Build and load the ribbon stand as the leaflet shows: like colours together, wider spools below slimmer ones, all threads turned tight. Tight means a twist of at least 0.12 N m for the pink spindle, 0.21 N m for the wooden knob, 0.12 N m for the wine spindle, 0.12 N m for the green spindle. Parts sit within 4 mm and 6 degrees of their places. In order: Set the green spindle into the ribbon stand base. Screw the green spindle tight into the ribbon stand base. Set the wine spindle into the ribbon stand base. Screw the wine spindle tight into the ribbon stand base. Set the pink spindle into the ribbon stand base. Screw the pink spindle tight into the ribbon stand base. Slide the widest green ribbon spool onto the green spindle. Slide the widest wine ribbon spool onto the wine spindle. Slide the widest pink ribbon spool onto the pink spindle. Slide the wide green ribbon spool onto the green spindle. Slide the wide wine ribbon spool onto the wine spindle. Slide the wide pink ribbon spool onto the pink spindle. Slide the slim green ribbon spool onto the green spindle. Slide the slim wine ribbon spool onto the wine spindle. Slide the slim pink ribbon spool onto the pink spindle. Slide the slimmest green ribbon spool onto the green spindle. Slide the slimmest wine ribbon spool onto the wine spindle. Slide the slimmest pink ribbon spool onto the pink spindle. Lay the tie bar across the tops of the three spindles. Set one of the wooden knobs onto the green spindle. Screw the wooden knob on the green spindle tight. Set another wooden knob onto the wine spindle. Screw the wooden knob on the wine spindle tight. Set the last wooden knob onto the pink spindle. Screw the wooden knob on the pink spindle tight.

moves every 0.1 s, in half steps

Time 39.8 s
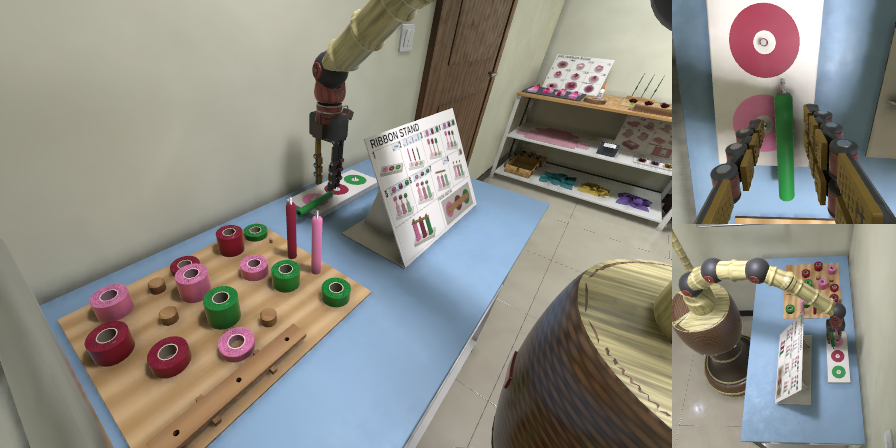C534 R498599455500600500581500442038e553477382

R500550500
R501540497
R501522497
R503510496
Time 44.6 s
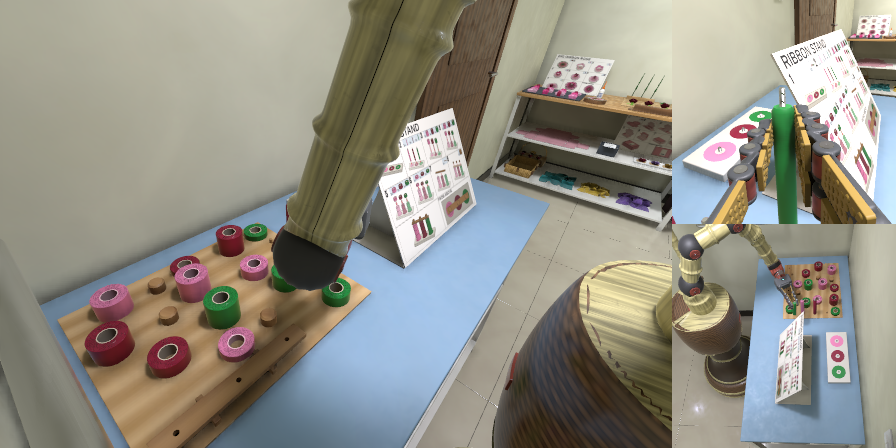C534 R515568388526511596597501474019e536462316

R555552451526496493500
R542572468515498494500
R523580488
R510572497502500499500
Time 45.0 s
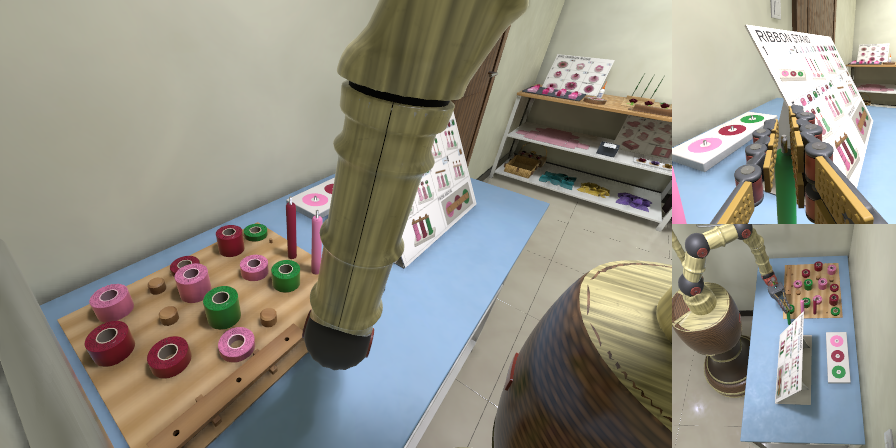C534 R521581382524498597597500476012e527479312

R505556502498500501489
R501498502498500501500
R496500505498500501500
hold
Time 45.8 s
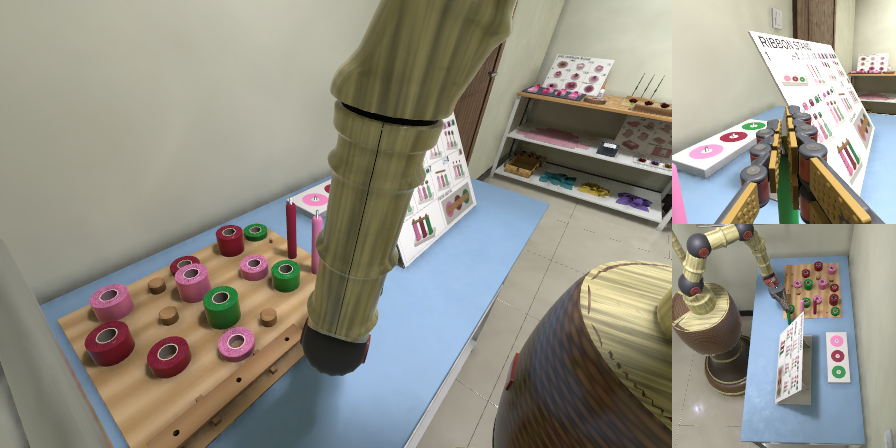C534 R520580382524494597597500476004e526482312

hold
R503498501
R503496501
hold
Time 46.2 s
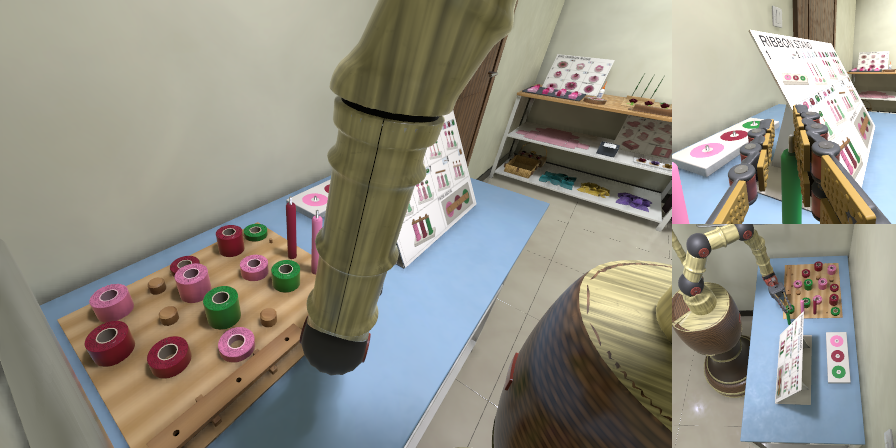C534 R520580382524496597597500476023e526482312

hold
hold
hold
hold
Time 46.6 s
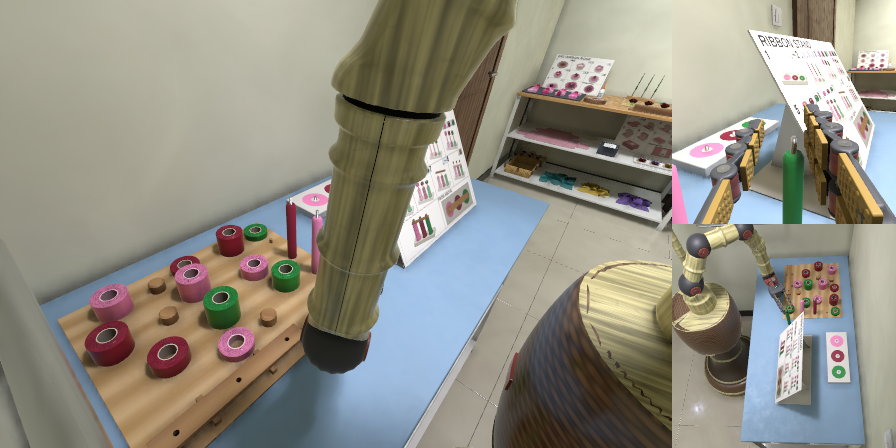C534 R520580382524496597597500476039e526481312

hold
hold
R505498504
hold
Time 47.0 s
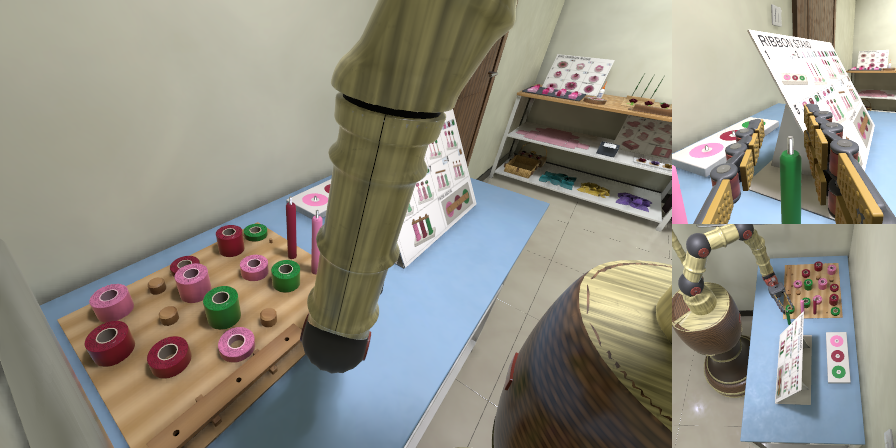C534 R520580382524496597597500476039e526481312

hold
hold
hold
hold
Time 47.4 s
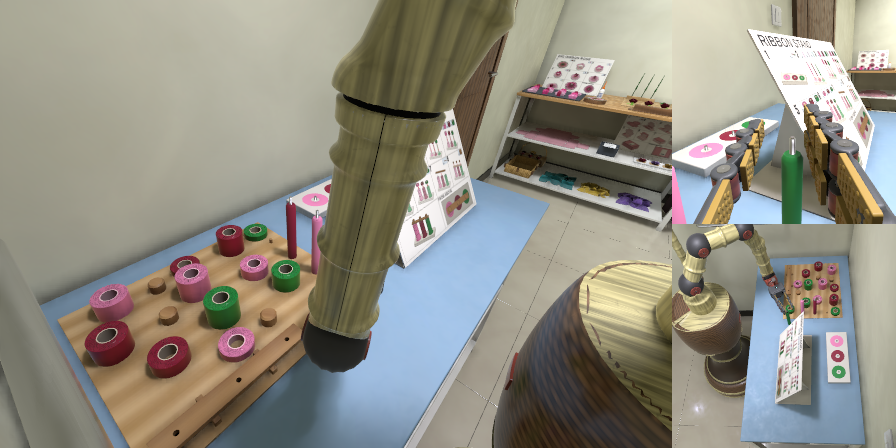C534 R520580382524496597597500476039e526481313

hold
hold
hold
hold
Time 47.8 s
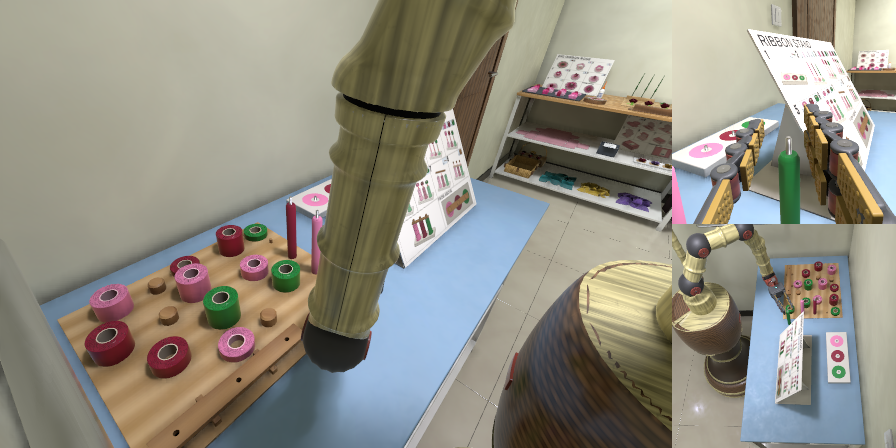C534 R520580382524496597597500476039e526481313

hold
hold
hold
R504480503
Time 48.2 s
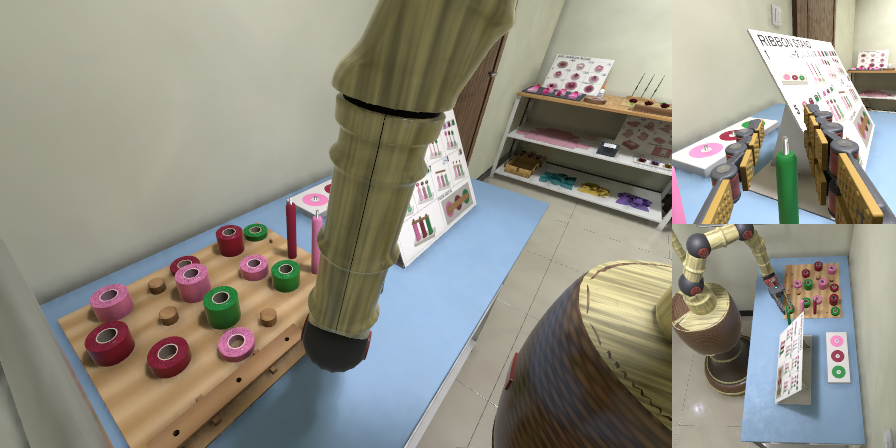C534 R520580382524496597597500476039e526481313

R505462504498502501500
R506454506490510503500
R507460505481518506500
R504470507470528512500
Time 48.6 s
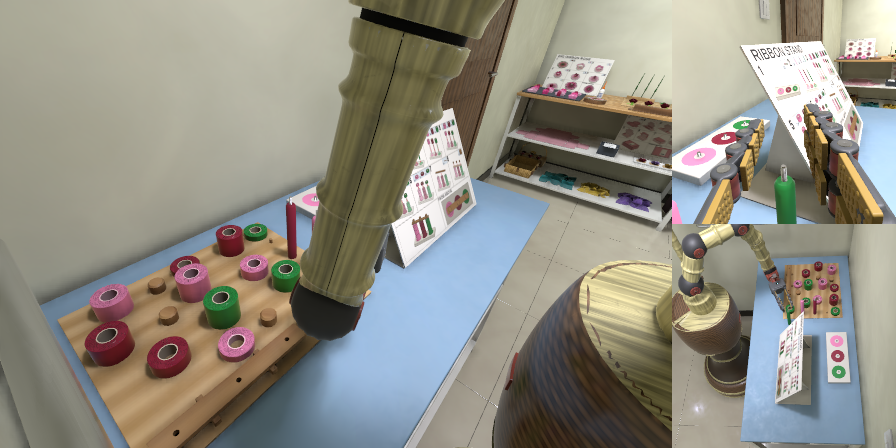C534 R521572383532506595595500468039e531471313

R505482504463536516500
R505488504460538519500
R505490502461538521500
R505490502462538523500
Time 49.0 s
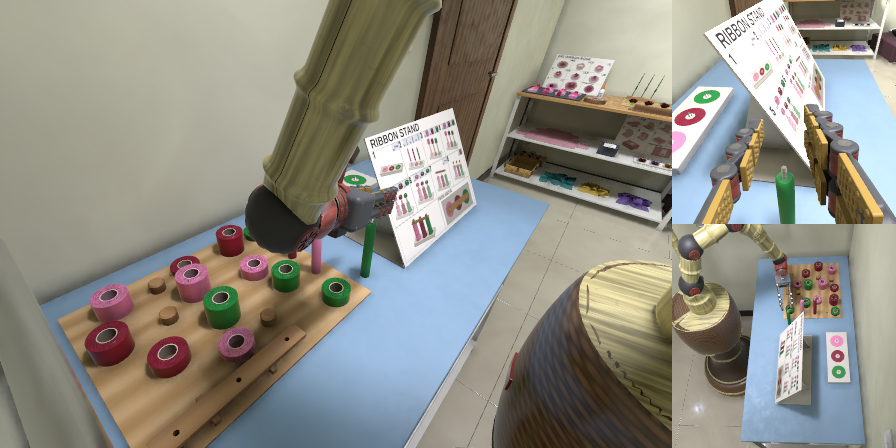C534 R522571384552535578583501444039e538457318

R505490502464540526500
R504492503466540530500
R504492503467538532500
R504492503470538532500
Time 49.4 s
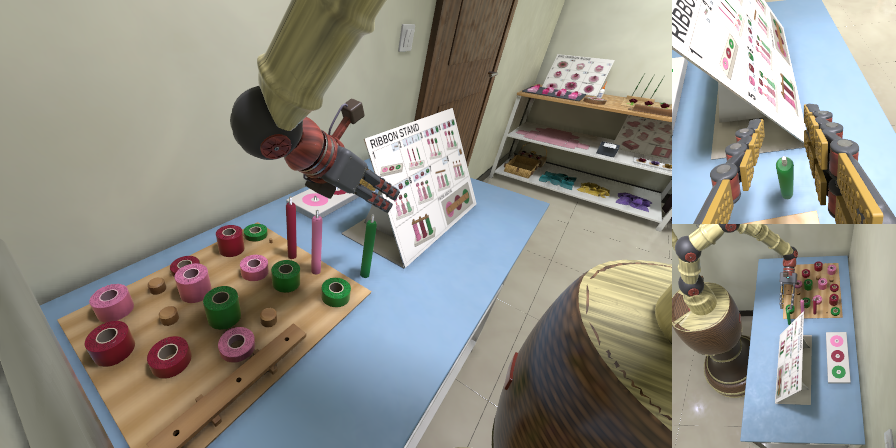C534 R522570384559562551565500424039e545448325

R504492503473538533500
R503494501475538537500
R503494501478538539500
R503494501481538540500
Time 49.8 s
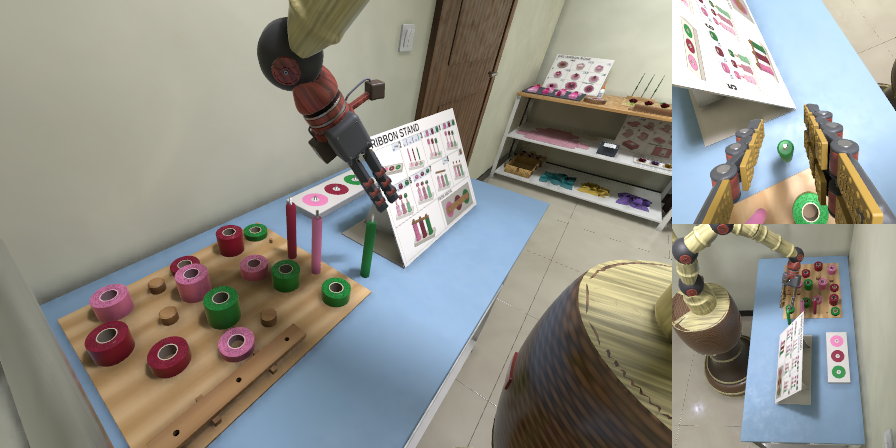C534 R522569385550583524542501409039e555441331

R503496501484538541500
R501496502485538543500
R501496502487538543500
R501496502492538543500
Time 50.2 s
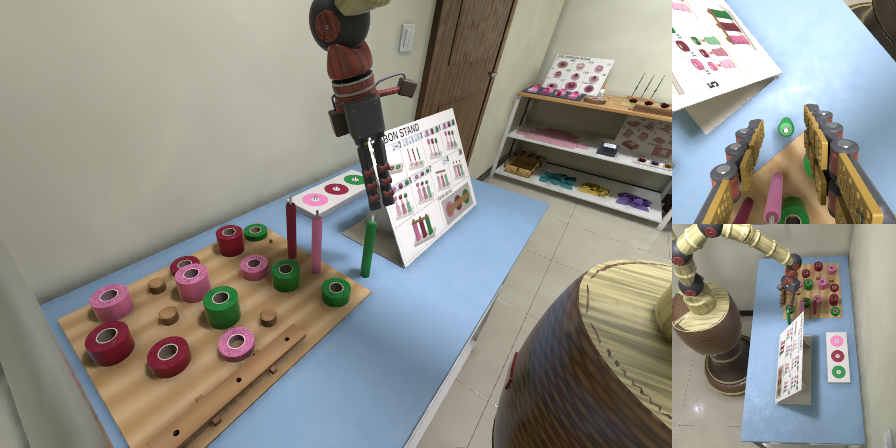C534 R522569385526596505517501401039e567435334

R501498502494538542500
R501500502496534539500
R502502504498528533500
R503500501500518521500
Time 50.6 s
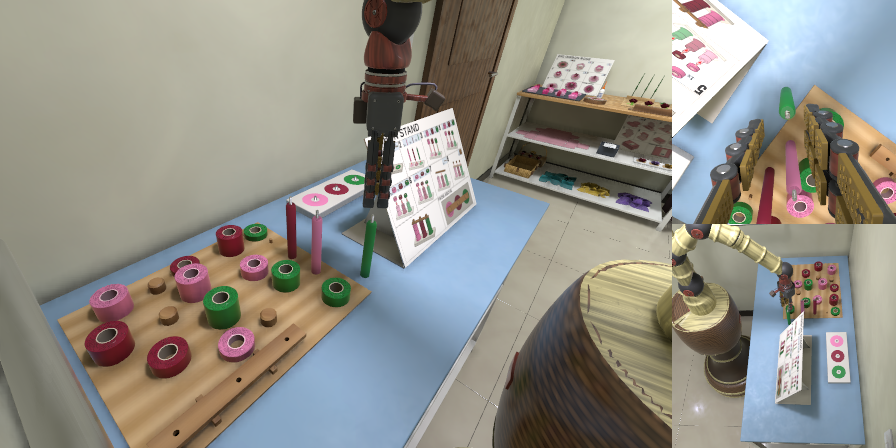C534 R521569386502600500494500400039e578431333

hold
hold
hold
hold
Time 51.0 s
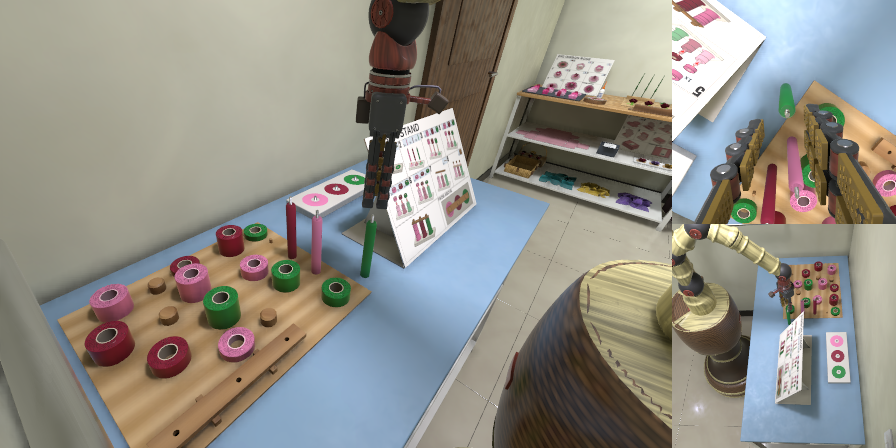C534 R521569386500600500492500400039e579430333

hold
hold
R503496496
hold
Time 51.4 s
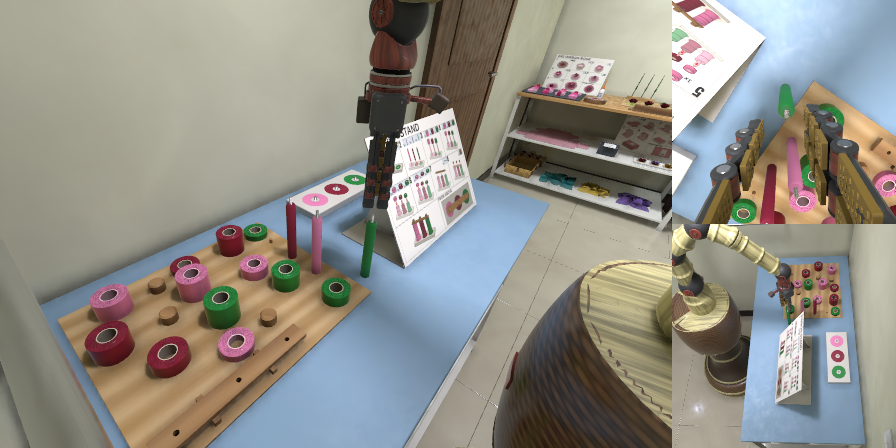C534 R522569385500600500493500400039e579430333

R502498499
hold
hold
R502510499
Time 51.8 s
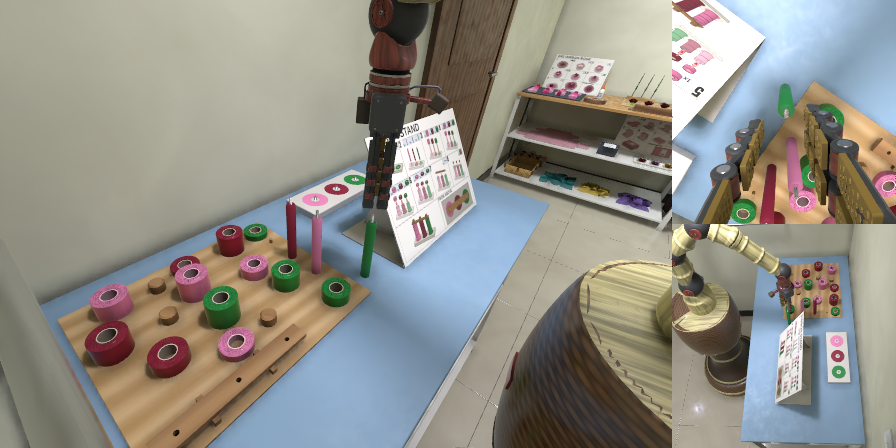C534 R521569385500600500493500400039e579430333

R503526496501498502500
R504550495
R504568495500496500500
R504580498
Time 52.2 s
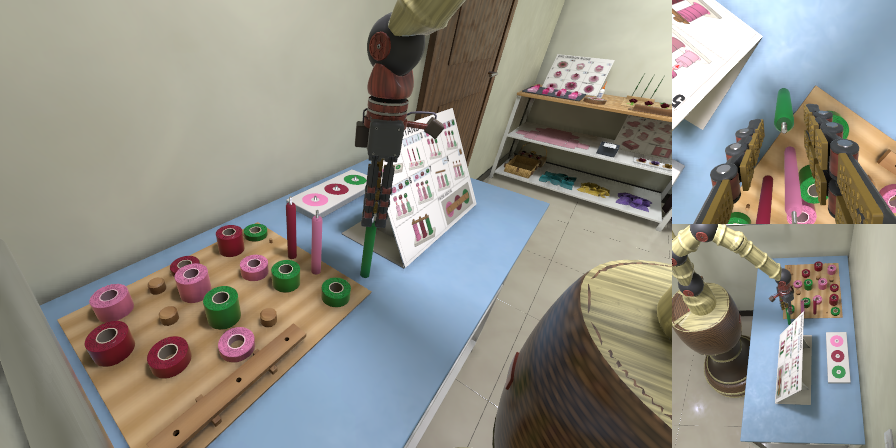C534 R522581385500600500495500400039e575434336

R502582499
R504572498
R504558498
R504538498
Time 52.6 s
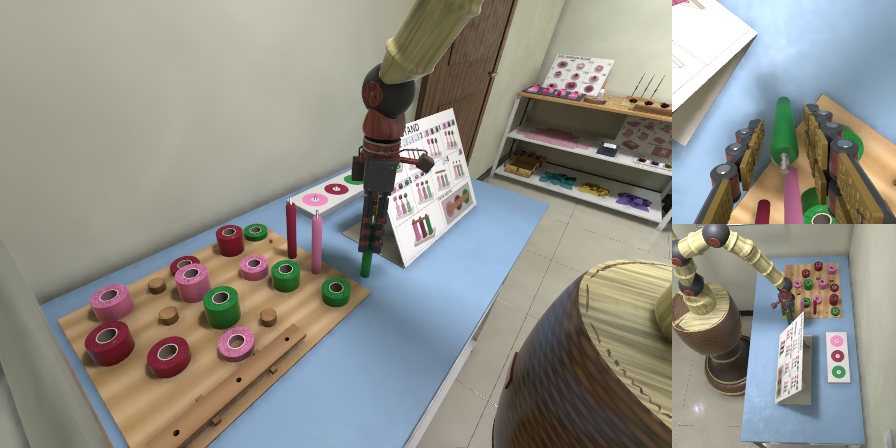C534 R522596385501600500495500400039e568442342

R504524498501500502473
R502512499
R503506501
hold
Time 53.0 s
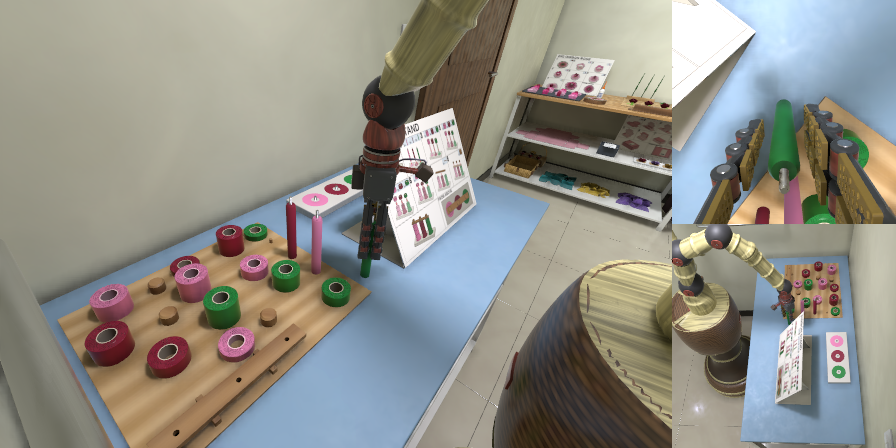C534 R522599385500600500495500400038e567444344

hold
R502498499
hold
hold
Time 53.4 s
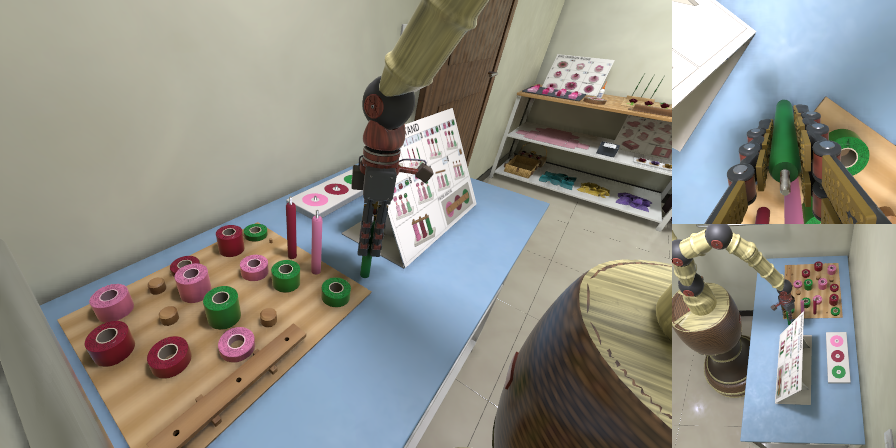C534 R522599385500600500495500400020e567444344

hold
hold
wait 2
R500498500
hold
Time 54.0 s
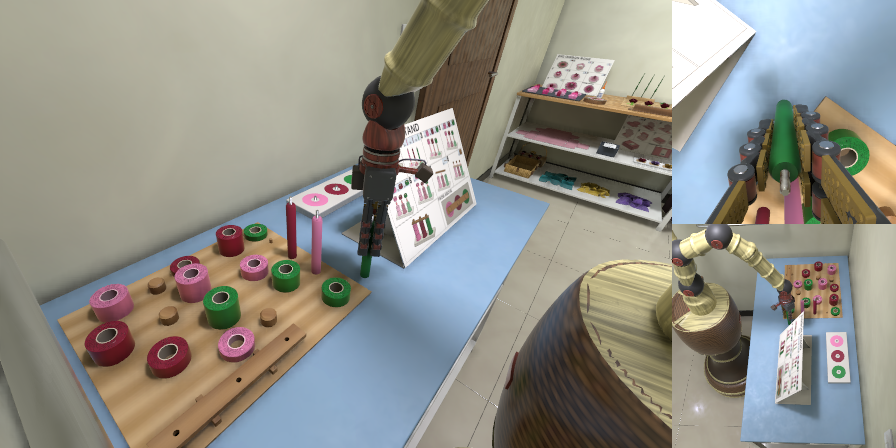C534 R521599385500600500495500400019e567444344

hold
hold
R502480499
R499458503
R485436515500496500500
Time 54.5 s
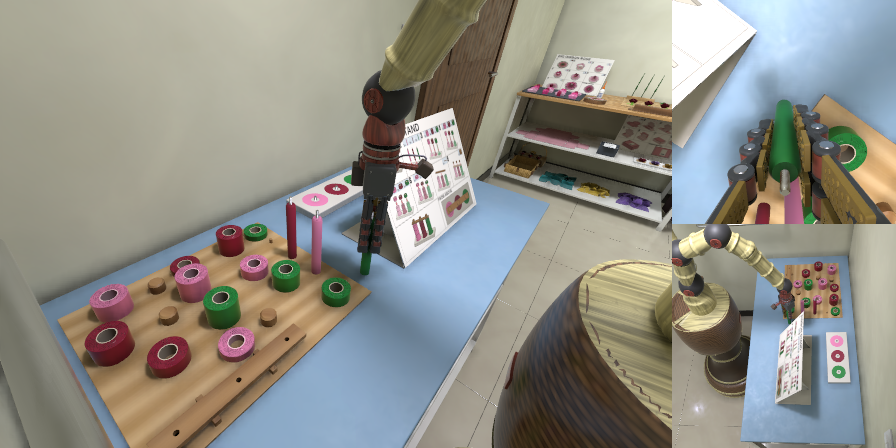C534 R521595385500600500495500400019e568442343

R469430531500490500500
R446438552500480500500
R433454569500470500500
R428470581500458500500
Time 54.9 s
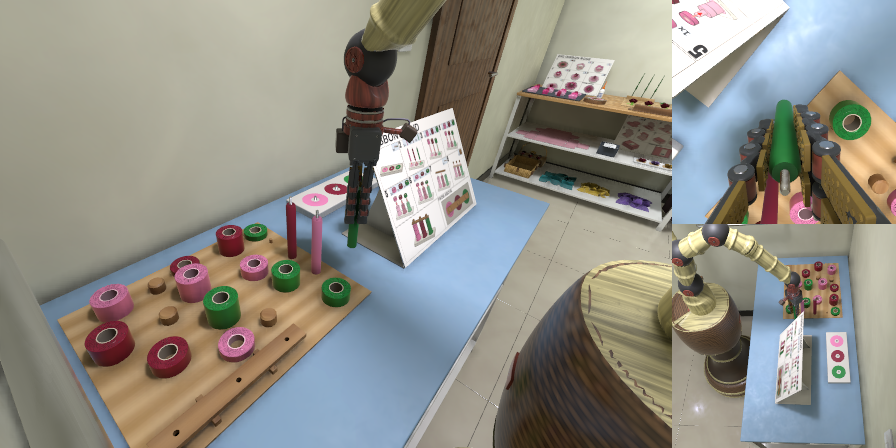C534 R512583394500600500508500400019e567441344

R432478588500450500500
R440486590501446502500
R444490593501446502500
R453496597501446502500
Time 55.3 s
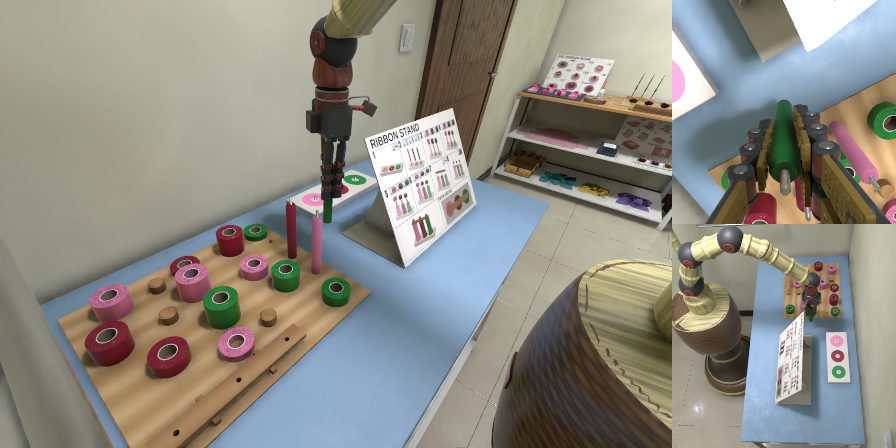C534 R498581413501600499543499410019e559449354

R460500602501444502500
R472506607502444504500
R482506608502444504500
R496506609504446503500
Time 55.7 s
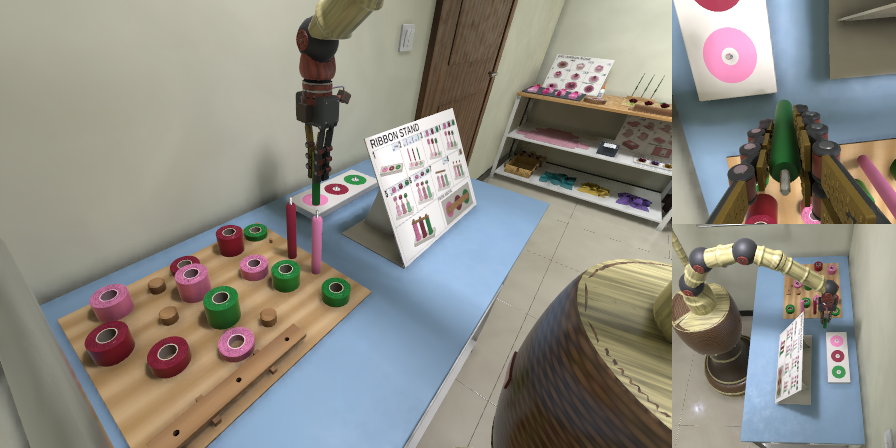C534 R491582434500600499575499434019e553461367

R508506610503446501500
R520506608503444501500
R531506606501444502500
R541506600502444504500
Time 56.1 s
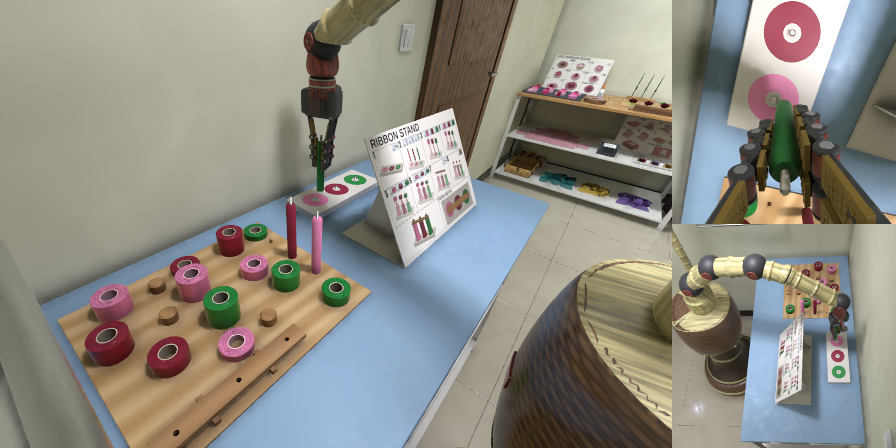C534 R495584457501600499595499468019e554474380

R551506597501446502500
R560504593503448501500
R564504588503450501500
R567504580503460501500
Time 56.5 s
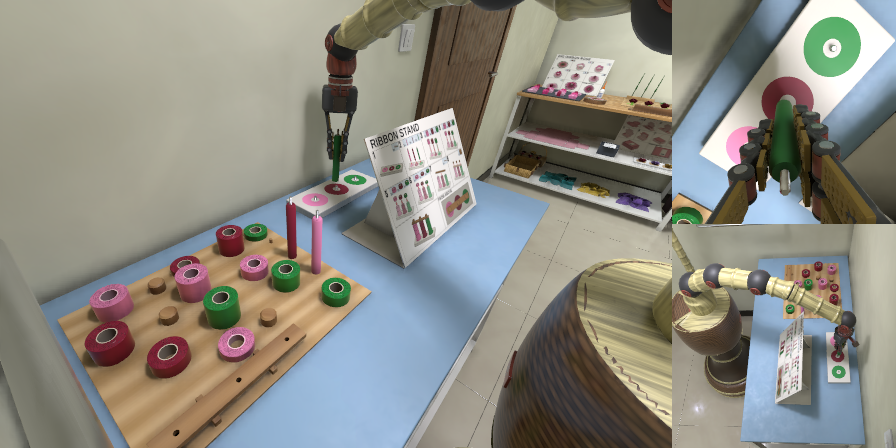C534 R506586477500600499600500505019e559485391

R566504571503470501500
R559502557502482499500
R547500545502490499500
R533498527
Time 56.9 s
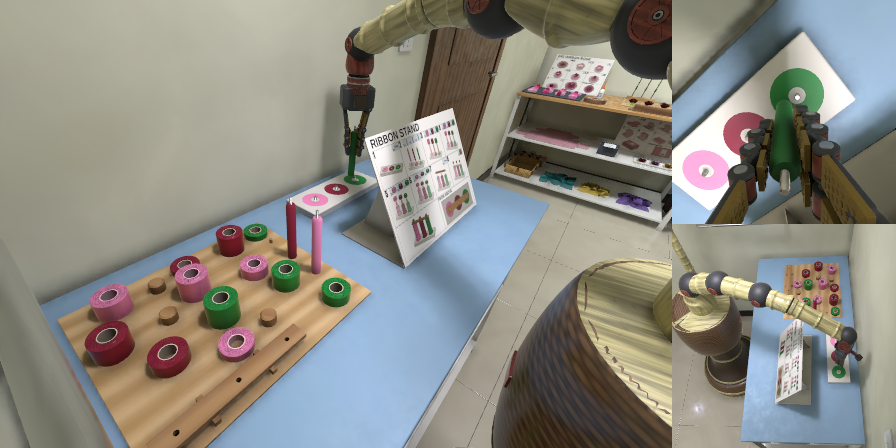C534 R518587490500600499598500520019e564493398

R519496514
R511496503
hold
hold
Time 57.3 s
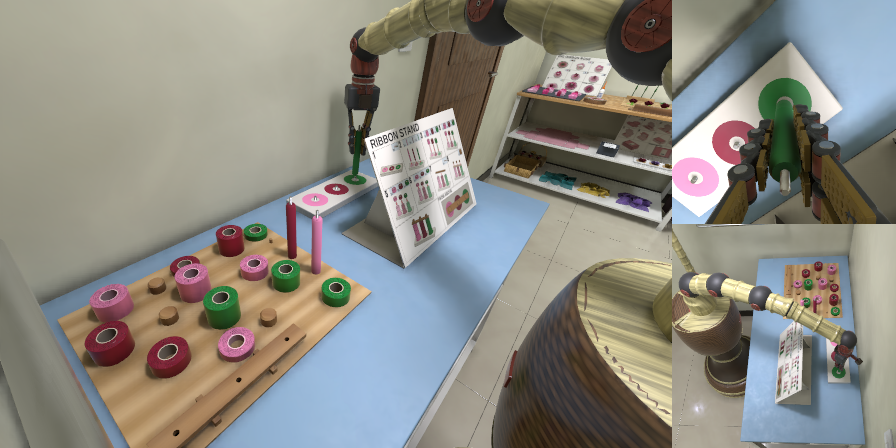C534 R521587493500600500598500520019e565495400

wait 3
R502494495
R501492493
hold
hold
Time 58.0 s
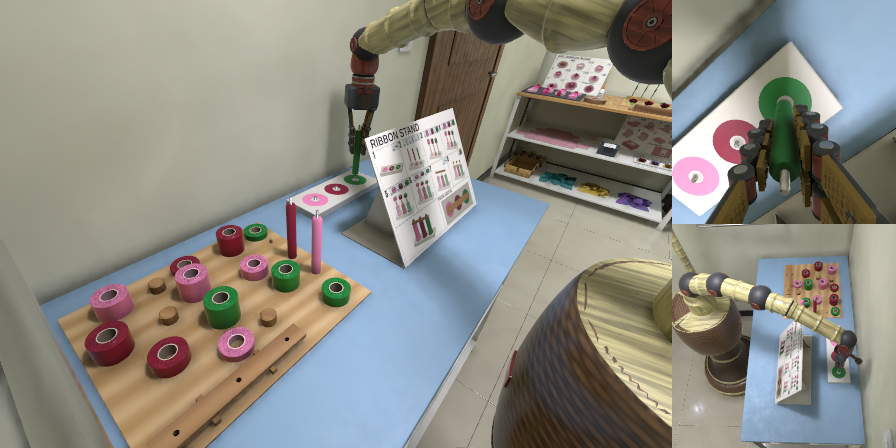C534 R521587492500600500598500520019e565494399

R502496495500498500500
hold
R502500495
R503508494
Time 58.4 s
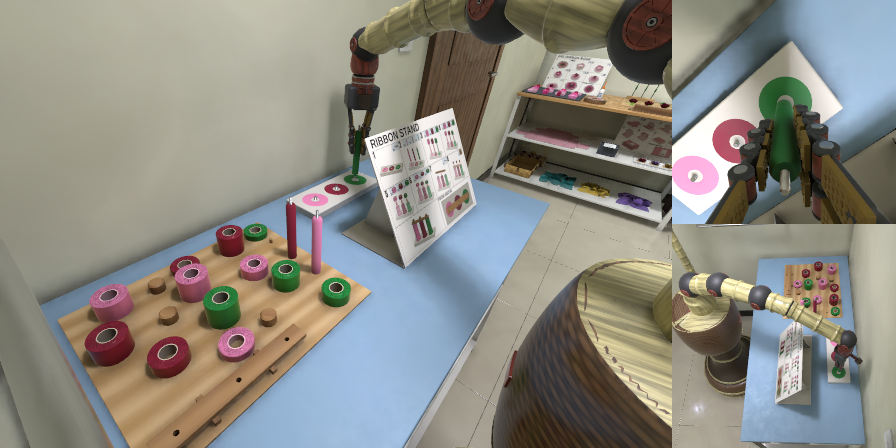C534 R520587492500600500598500521019e565494399

R505514493
R504514495
R503510496
R503508496
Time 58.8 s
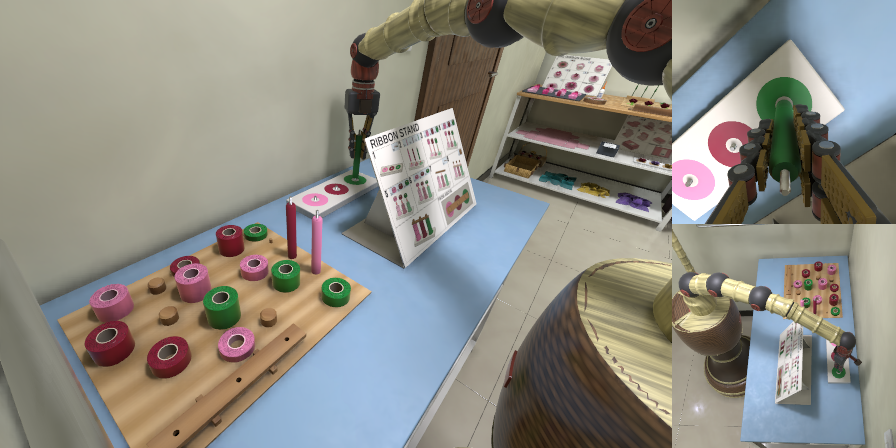C534 R521591492500600500598500521019e565496400

R502504495
hold
hold
R503500496500550500500
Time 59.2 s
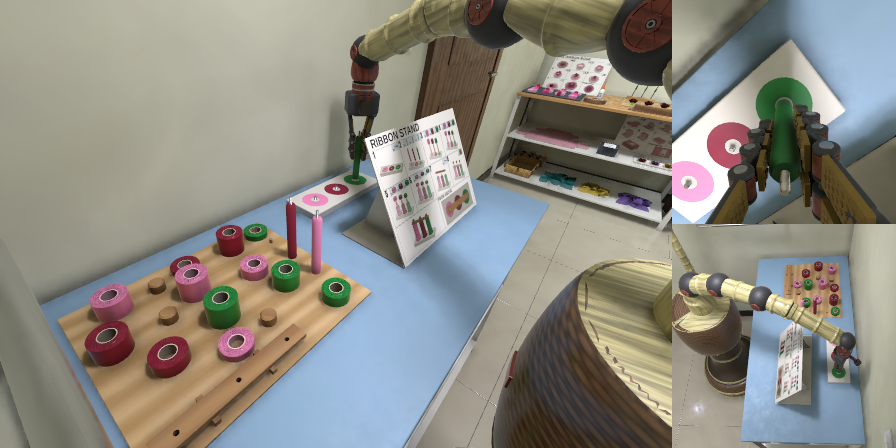C534 R521591492500600500598500521019e565496400

R503500496500600500500
R503500496500626500500
R502500495502628499500
R502500495502628499500
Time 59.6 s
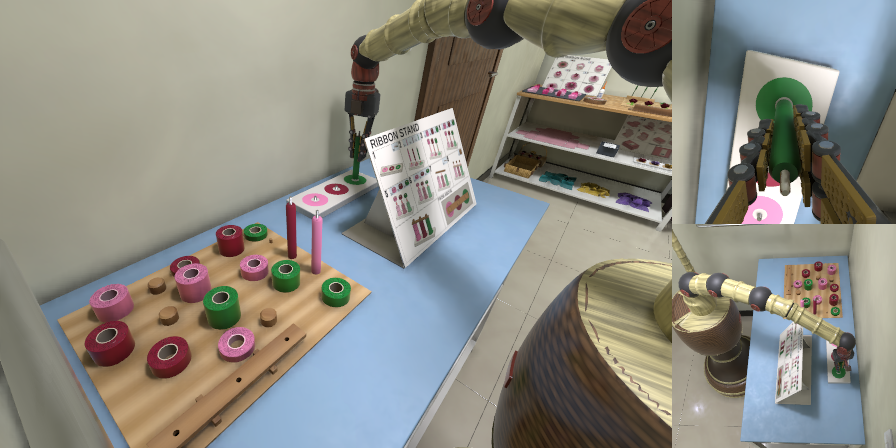C534 R521591492500600500585500447019e566496400

R502500495500628500500
R502500495500628500500
R502500495500628500500
R502500495500626500500
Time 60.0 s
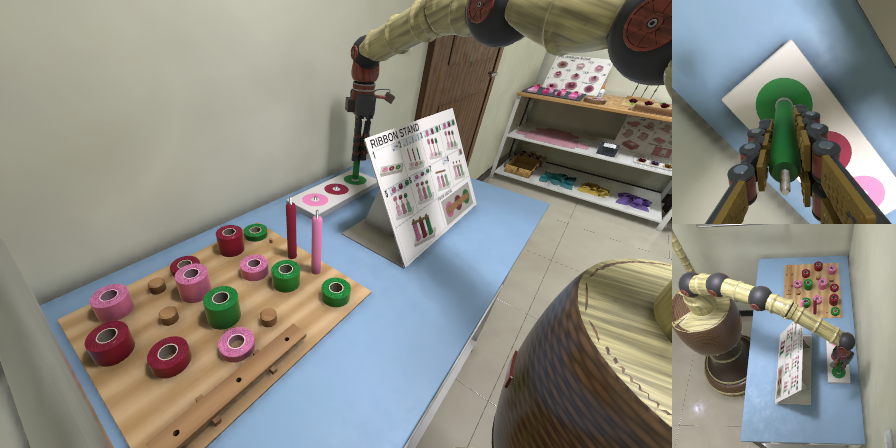C534 R521591492500600500511500401019e566495400

R502500495500628500500
R502500495500628500500
R502500495500628500500
R500500496500628500500
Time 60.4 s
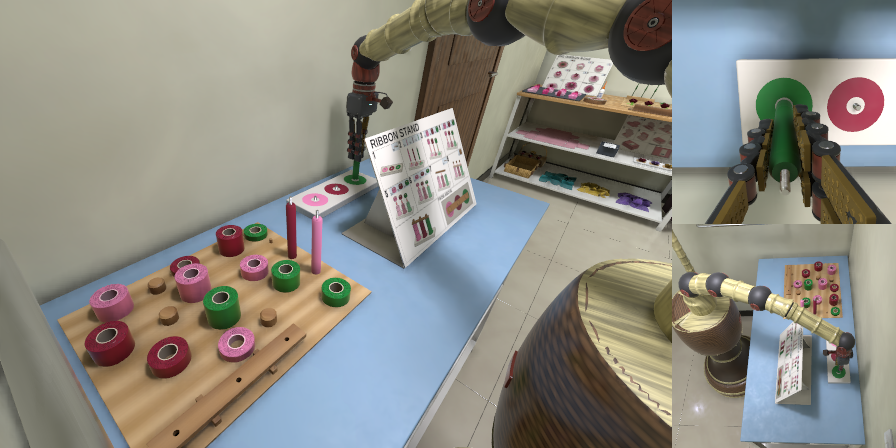C534 R521591492500600500430500429019e566495400

R500500496500628500500
R500500496500628500500
R500500496500628500500
R500500496500628500500
